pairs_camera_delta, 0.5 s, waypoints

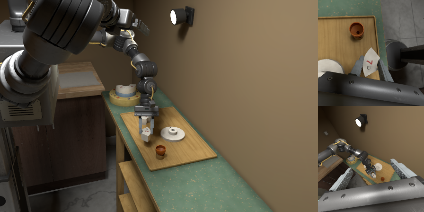R -95 -248 929, 37 11 92, 91 18 -38, 110. L -60 119 1316, -2 100 5, -100 -2 -9, 40. Base. Camera 797, 6 -89 -46

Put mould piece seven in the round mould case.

R: position x=-1 y=-1 z=+0 rotation rx=+0.0 ry=+0.0 rz=-0.1 | L: position x=-34 y=-114 z=+114 rotation rx=+1.0 ry=-14.9 rz=-7.3 grip=-10 | base forward=+0 left=+0 turn_left=+0.0
